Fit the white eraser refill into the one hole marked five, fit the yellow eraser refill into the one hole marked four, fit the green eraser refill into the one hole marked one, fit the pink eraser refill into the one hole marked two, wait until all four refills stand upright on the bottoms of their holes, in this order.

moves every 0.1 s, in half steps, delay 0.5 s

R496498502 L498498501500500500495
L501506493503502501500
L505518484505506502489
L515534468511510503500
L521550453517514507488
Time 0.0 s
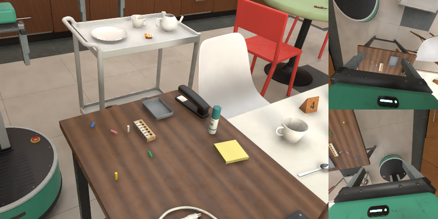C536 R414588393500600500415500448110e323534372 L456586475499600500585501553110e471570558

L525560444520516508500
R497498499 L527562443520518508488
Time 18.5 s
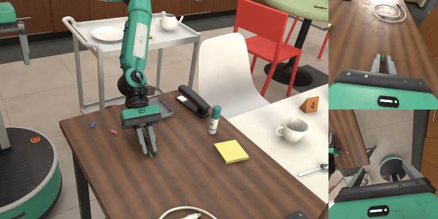C536 R414588393500600500415500448110e323534372 L499653401530559425407500463018e479574523

hold
hold
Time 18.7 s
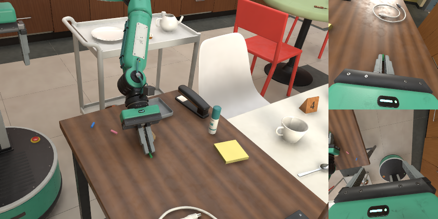C536 R414588393500600500415500448110e323534372 L499653401530559425407500463007e479574523

L498480501
L497460504503498501500
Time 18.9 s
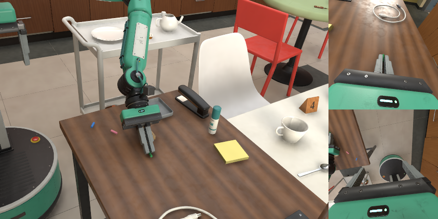C536 R414588393500600500415500448110e323534372 L499653401530558425407500463006e479575524

Re504506500 L495446512515490508500e500446496
L490444525529480517500e499442489
L488462538542472525500e499456485
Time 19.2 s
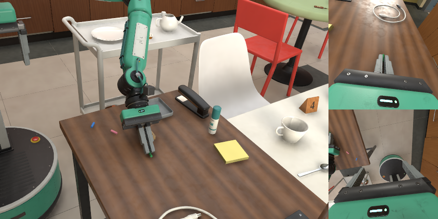C536 R414588393500600500415500448110e323534372 L499653401530558425407500463006e479575524

L484488548550466533500e500474473
L485500553552464536500
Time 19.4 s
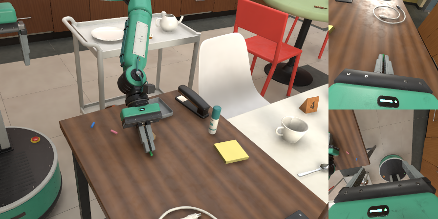C536 R414588393499600500415500448110e323534372 L499650401530559425407500463006e479574524

L484500551551464541500
L484498551548462545500
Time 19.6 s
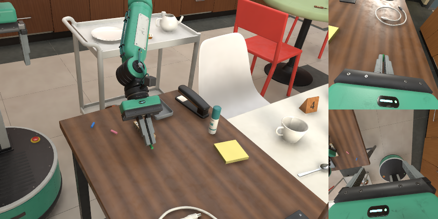C536 R414588393500600500415500448110e323534372 L499643404532568434410499456006e479565524

L482498552544462547500
L485498553542464550500
